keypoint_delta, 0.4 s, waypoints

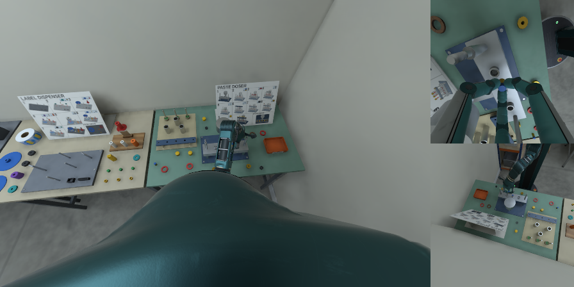R 106 733 409, -1 100 0, -70 0 -72, 9, tips 0 -13 152, 11 6 152, -12 7 152. Base. Camera 873, 0 87 49, 100 0 0

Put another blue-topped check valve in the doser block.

R515504515494499493507500507t500511494i485491491m514489491 B500500500
